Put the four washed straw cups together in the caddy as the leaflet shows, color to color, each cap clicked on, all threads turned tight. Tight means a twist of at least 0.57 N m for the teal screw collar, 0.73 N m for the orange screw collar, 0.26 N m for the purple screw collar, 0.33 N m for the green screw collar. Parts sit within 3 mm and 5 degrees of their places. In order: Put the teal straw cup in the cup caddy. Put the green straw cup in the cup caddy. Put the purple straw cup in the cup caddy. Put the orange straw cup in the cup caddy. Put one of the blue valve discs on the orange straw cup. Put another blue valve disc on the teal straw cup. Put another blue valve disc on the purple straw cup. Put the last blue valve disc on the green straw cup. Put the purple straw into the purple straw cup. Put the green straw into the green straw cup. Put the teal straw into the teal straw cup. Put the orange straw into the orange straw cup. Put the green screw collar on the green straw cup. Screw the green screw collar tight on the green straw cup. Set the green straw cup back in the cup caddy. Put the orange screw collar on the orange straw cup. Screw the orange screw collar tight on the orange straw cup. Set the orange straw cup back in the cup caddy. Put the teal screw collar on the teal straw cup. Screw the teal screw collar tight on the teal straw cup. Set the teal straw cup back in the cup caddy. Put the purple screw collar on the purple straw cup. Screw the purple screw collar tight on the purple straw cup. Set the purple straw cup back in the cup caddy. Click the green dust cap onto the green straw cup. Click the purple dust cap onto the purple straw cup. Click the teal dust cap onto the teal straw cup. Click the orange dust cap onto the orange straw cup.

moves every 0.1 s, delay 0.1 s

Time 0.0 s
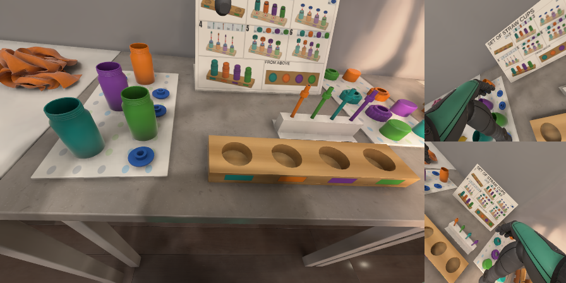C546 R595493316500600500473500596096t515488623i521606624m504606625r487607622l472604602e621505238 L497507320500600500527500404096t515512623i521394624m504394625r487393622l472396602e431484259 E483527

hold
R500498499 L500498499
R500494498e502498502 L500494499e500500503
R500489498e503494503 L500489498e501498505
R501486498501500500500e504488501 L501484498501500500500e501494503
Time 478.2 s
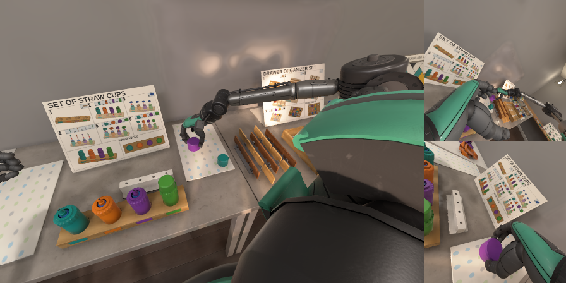C543 R477613373500600500411500546042t515517624i524574625m506573625r490542556l478541551e575538336 L402564297599506513513498401082t515502624i521405625m504405625r488404622l473407608e394574191 E456542

R466484459e484494510
R465486459499500500500e478492512
R465487459
R466489458
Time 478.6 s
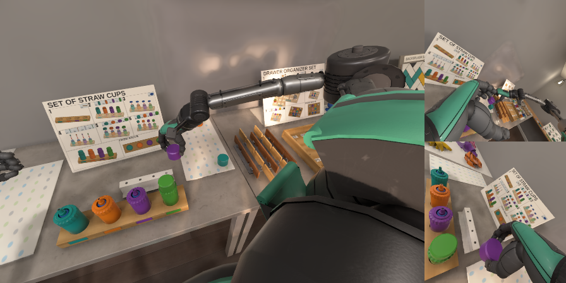C543 R464607357501600500411501546042t515517624i524574625m506573625r490542556l478541551e569535339 L402563297599506513513498401082t515502624i521405625m504405625r488404622l473407608e394574191 E456542

R465490458
R465493458e461494512
R466496458 Le498497499
R469500462 L500500500
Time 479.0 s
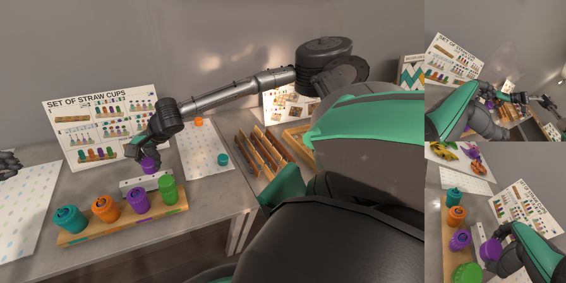C543 R447603336501600500411501546042t515517624i524574625m506573625r490542556l478541551e549532346 L403563297599506513513498401082t515502624i521405625m504405625r488404622l473407608e394573191 E456542

R473505468
R482510479
R491511488
R497507495
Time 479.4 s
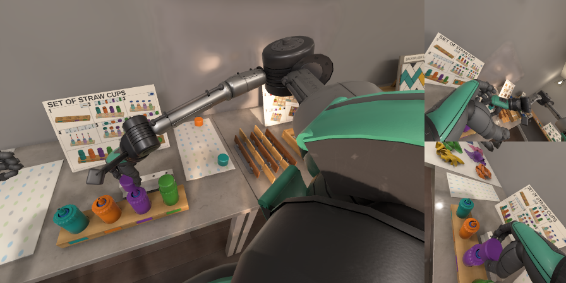C543 R439606327501600500411501546042t515517624i524574625m506573625r490542556l478541551e538534347 L403563297599506513514498401082t515502624i521405625m504405625r488404622l473407608e394573191 E456542

R500502499
hold
hold
hold
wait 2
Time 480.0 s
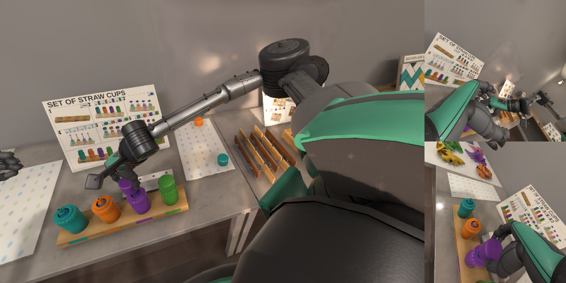C543 R439608326501600499411501546042t515517624i524574625m506573625r490542556l478541551e536535347 L403563297599506513514498401082t515502624i521405625m504405625r488404622l473407608e394573191 E456542

R501503501498500500500
R501507503496500499500
R501511504493500498500
R499513504491500497500
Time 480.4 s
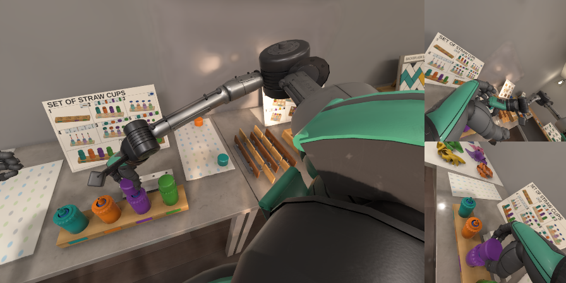C543 R439610327502600493411505546042t515517624i524574625m506573625r490542556l478541551e537536347 L403563297599506513514498401082t515502624i521405625m504405625r488404622l473407608e394573191 E456542

R499514505490500497500
R499513504491500497500
R499509502
R500506500
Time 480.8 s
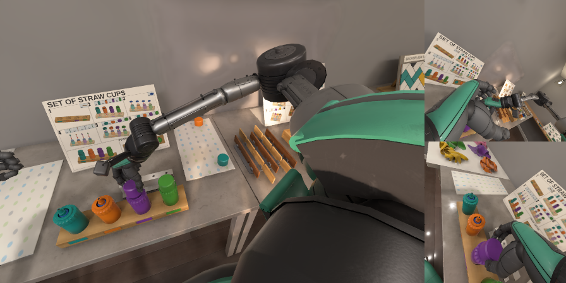C543 R439616328506598482412514545042t515517624i524574625m506573625r490542556l478541551e536538347 L403563297599506513514498401082t515502624i521405625m504405625r488404622l473407608e394573191 E456542

R501504499
R501502498
R501500497
R501500496501500501500
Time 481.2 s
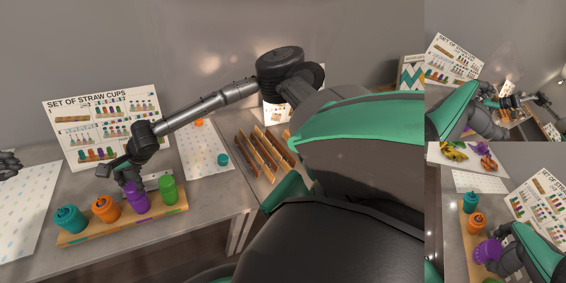C543 R439617327506598482412514545042t515517624i524574625m506573625r490542556l478541551e535538347 L403563297599506513514498401082t515502624i521405625m504405625r488404622l473407608e394573191 E456542

R501501496504500501500e498498500
R502501497507500502500e498497500
R501501497509500503500
R501502497510500503500
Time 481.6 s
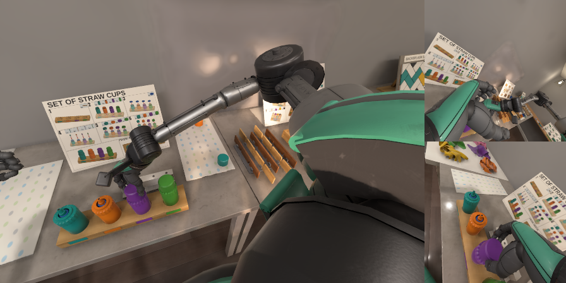C543 R439618326503599489411508546042t515517624i524574625m506573625r490542556l478541551e535538347 L403563297599506513513498401082t515502624i521405625m504405625r488404622l473407608e394573191 E456542

R501502498508500502500
R500502499506500502500
hold
hold
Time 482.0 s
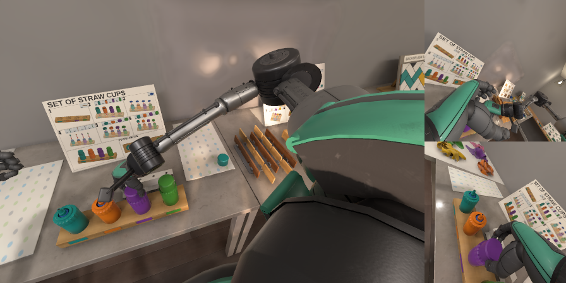C543 R439618326500600500411500546042t515517624i524574625m506573625r490542556l478541551e534539347 L403563297599506513513498401082t515502624i521405625m504405625r488404622l473407608e394573191 E456542

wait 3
R500503500
R500505500
R501507500
R501509500
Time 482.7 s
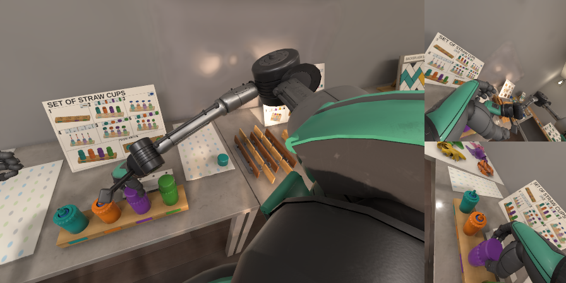C543 R439619326500600500411500546042t515517624i524574625m506573625r490542556l478541551e534540347 L402563297599506513514498401082t515502624i521405625m504405625r488404622l473407608e394573191 E456542

R501512500
R501514500
R501515500
R502516500
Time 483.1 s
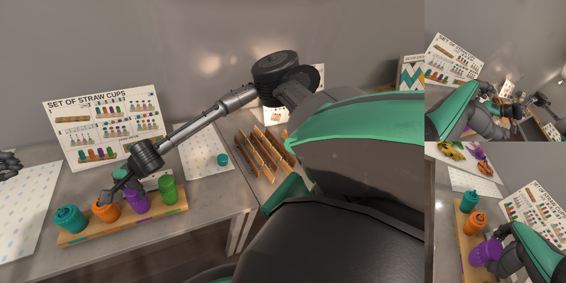C543 R438620327499600501411499546041t514516624i524573625m506572624r490542556l478541551e534541347 L402563297599506513514498401082t515502624i521405625m504405625r488404622l473407608e393573192 E456542

R502515500
hold
hold
R502507500
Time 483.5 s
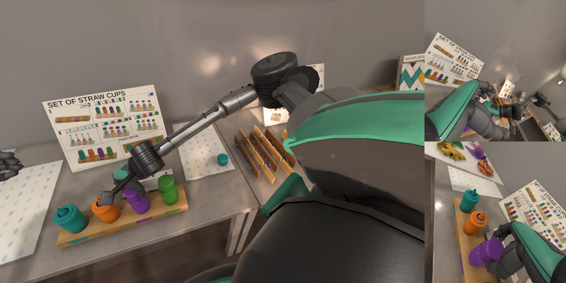C543 R438620327499600501411499546041t513516624i524573625m505572623r490542556l478541551e533541347 L402563297599506513514498401082t515502624i521405625m504405625r488404622l473407608e393573192 E456542

R502501500t503529493i498487497m500489497r500501500
R501500500t501510499i499495499m500496499r500501500
R501499500t500499500i500501500m500500499r500499500
R501498499t500499500m500501500r500499500
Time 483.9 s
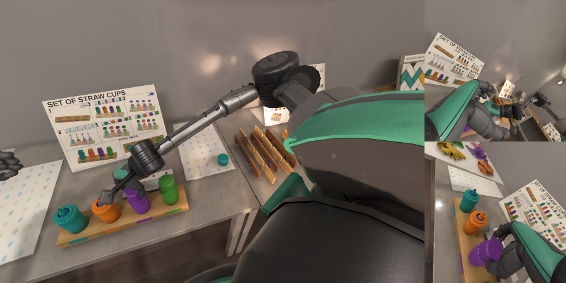C543 R439620326500600500411500546044t514514624i524574625m505573623r490543556l478541551e535541346 L403563297599506513514498401082t515502624i521405625m504405625r488404622l473407608e394573191 E456542

R501496499t500499500i500502500m500501500
Rt500499500i500502500m500502500
Rt500496499i500504500m500505500r500500501l500499501
Rt501498500i500504500m500506501r500498503l501498503
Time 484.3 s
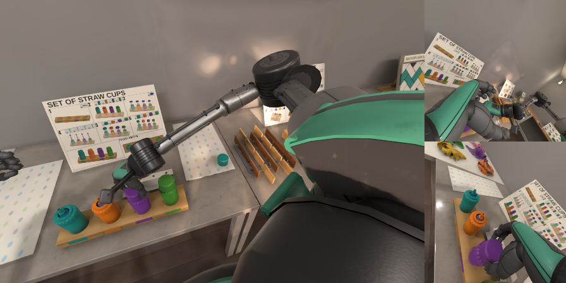C543 R439619326500600500411500546049t513512624i524577625m505576623r490542556l478541551e535540347 L403563297599506513513498401082t515502624i521405625m504405625r488404622l473407608e394573191 E456542

Rt501500500m501505501r500499506l501498505
Rt501502500m501502501l500499503
R500499500r500500503l500500502
Rm500500501r500500502l500500502
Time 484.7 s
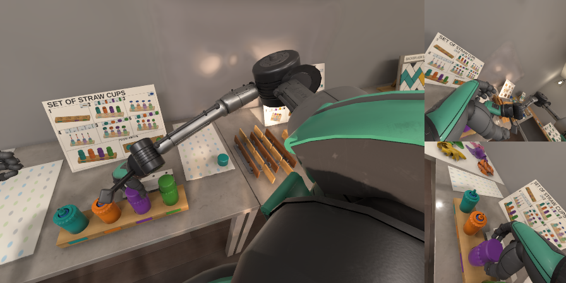C543 R439619326500600500411500546053t514512624i524579625m506580625r490541562l478539555e535540347 L403563297599506513514498401082t515502624i521405625m504405625r488404622l473407608e394573191 E456542

Rt501501501r500500502
Rt501504501i499498501m500498501r500500504l501500504
Rt501504500i499499500m500498499r500500503
Rt501515498i499493499m500493498r499500500l501500500
Rt502527494i499487498m500487497r500500497l500500497
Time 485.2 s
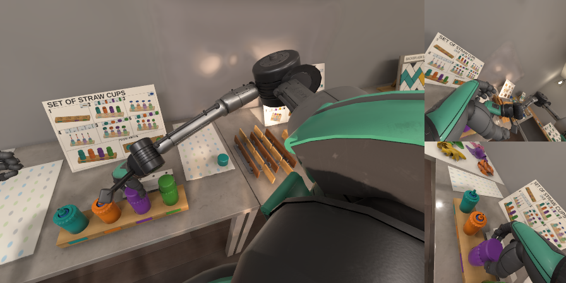C543 R439619326500600500411500546047t515516624i523578625m506578625r490540566l479539560e535540347 L403563297599506513514498401082t515502624i521405625m504405625r488404622l473407608e394573191 E456542

Rt502526494i499486498m500488497l501500497
Rt502523495r500500497l501500497
R500499500t501520496i499488499m500490498r500500497
R500497500t501516497i499491499m500493499l500500498
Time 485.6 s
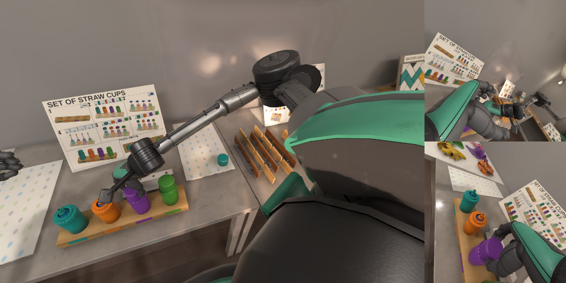C543 R439619326500600500411500546043t515519624i524577625m506576624r490540563l479539556e535540347 L403563297599506513514498401082t515502624i521405625m504405625r488404622l473407608e394573191 E456542

R500495500t501513498i499493499m500495499r500500497l500500498
R500493501t501509499i499495499m500496499l500500498
R499492501t500506499i500496499m500497499r500501497l500501498
R499494500t500505500i500497500m500498500
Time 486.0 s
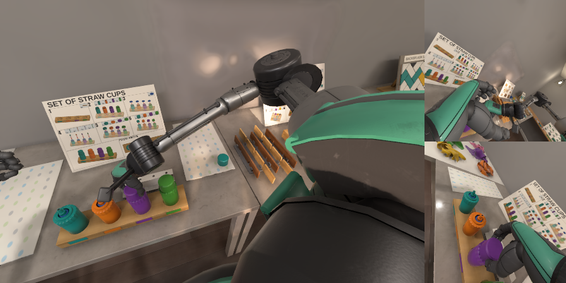C543 R439617326500600500411500546044t515518624i524577625m507576625r490540559l479539554e535539347 L403563297599506513514498401082t515502624i521405625m504405625r488404622l473407608e394573191 E456542

Rm500499500r500502499l500501500
Rm500498500
Rt501506499
hold
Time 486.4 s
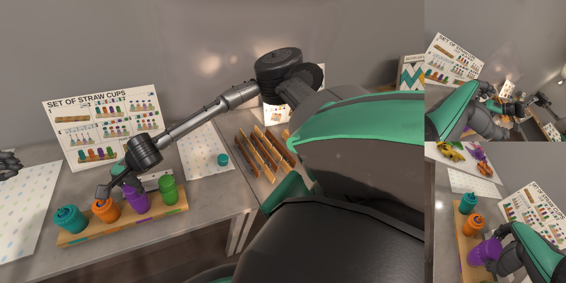C543 R439616326500600500411500546045t515517625i524577626m507577625r490542558l479540553e535539347 L403563297599506513514498401082t515502624i521405625m504405625r488404622l473407608e394573191 E456542

Rt501504499m500498499r499500501l500500501
Rr499500502
Rt500506499
Rt500508499i499496499m500497500r500500499
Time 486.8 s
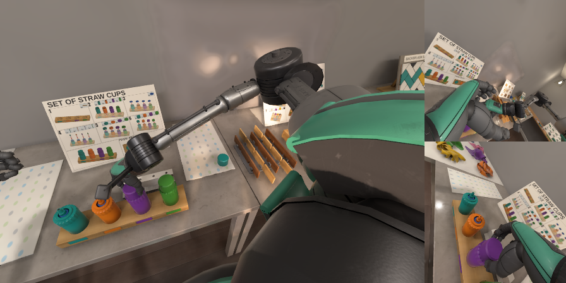C543 R439616326500600500411500546045t516517624i524577626m507576625r490542559l478540554e535539347 L403563297599506513514498401082t515502624i521405625m504405625r488404622l473407608e394573191 E456542

R501500500t500510499i499495499l500501498
R501503500t501509499r500501497
R500507500t501509499m500496499e497500500
R500507500l501500499
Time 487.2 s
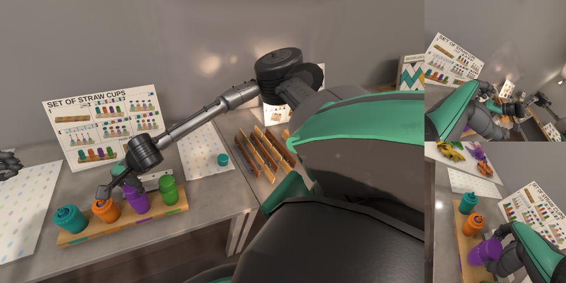C543 R439616326500600500411500546044t515518624i524577625m507576625r490542558l478541552e535539347 L403563297599506513514498401082t515502624i521405625m504405625r488404622l473407608e394573191 E456542

R500505500
hold
R500501500t501507499m500497499
hold
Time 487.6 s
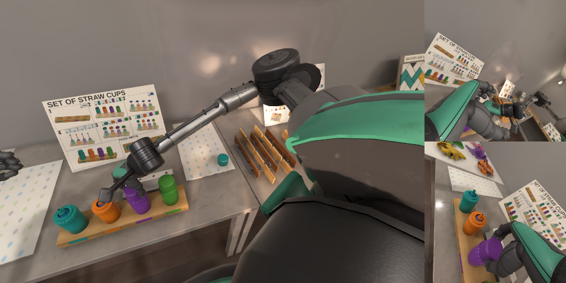C543 R439619326500600500411500546044t516517624i524577625m507576625r490543557l478541551e534540347 L403563297599506513514498401082t515502624i521405625m504405625r488404622l473407608e394573191 E456542

Rr500500501
Rt500506500i500497500m500498500
Rt500502500i500499500m500499500r500499500
Rt500499500i500501500m500501500r500500499
Ri500502500m500502500
Rt500499500i500502500m500503500
Rt500498500i500503500m500503500
Rt500494500i500506500m500506500r500500501l500500501
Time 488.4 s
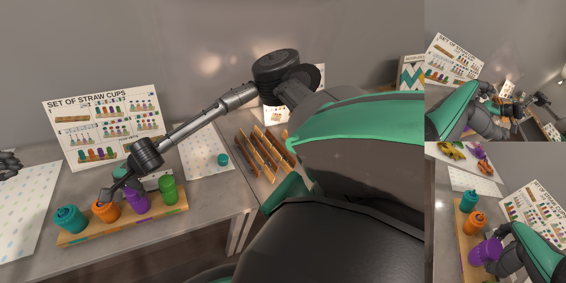C543 R439619327500600500411500546048t516515624i524578625m507578625r490543557l479541551e534540347 L403563297599506513514498401082t515502624i521405625m504405625r488404622l473407608e394573191 E456542

Rt500494500m500506500r500500503l501498503
Ri500504500r500499504l500498505
Rr500497504l500499503
Rr500498504l500500502
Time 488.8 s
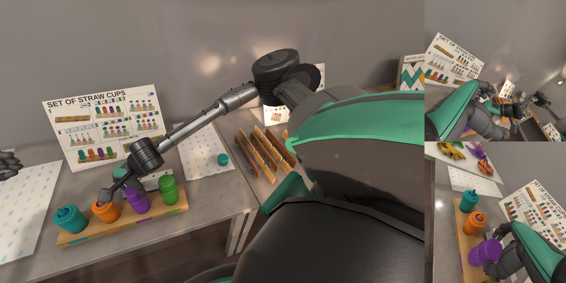C543 R439619327500600500411500546060t515509625i524584625m507584625r490542559l479540554e534540347 L403563297599506513514498401082t515502624i521405625m504405625r488404622l473407608e394573191 E456542

Rr500498504l500500502
Rr500500502
Rr500500502
Rl501500502
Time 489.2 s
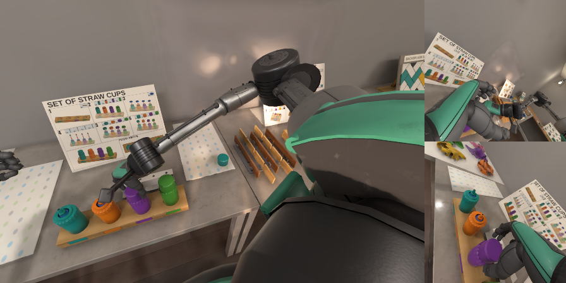C543 R439619327500600500411500546061t516509624i524585625m507585625r490540564l478539557e534540347 L403563297599506513514498401082t515502624i521405625m504405625r488404622l473407608e394573191 E456542

R501499500r500500502
R501492500
R501484500t499497500i500503500m500503500l500500501
R503474502500501500500i500504500m500504500
R507467507500504500500i500503500
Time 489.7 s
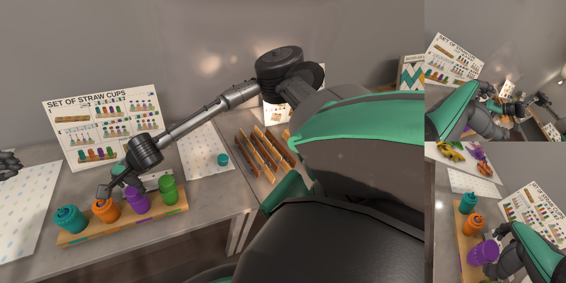C543 R439614327500600500411500546064t515507625i524586625m507586625r490540566l479539559e535538347 L403563297599506513513498401082t515502624i521405625m504405625r488404622l473407608e394573191 E456542

R519472515500510500500e523487499
R531482524500516500500t500499500e532493497
R536493528500519500500e536497496
R537500529500519499500
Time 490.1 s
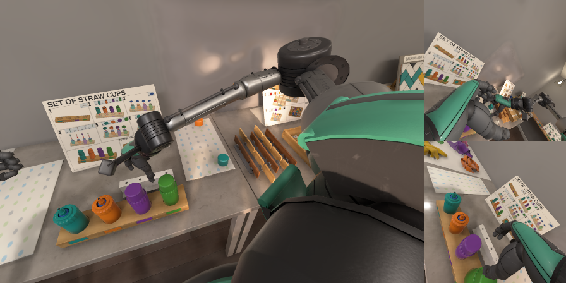C543 R451604336499600500423499564068t515505625i524588625m507588625r490540566l478539559e549534346 L402563297599506513514498401082t515502624i521405625m504405625r488404622l473407608e394573191 E456542

R537505529500519499500
R536507529500519499500
R536509528500519499500
R536510528500519500500
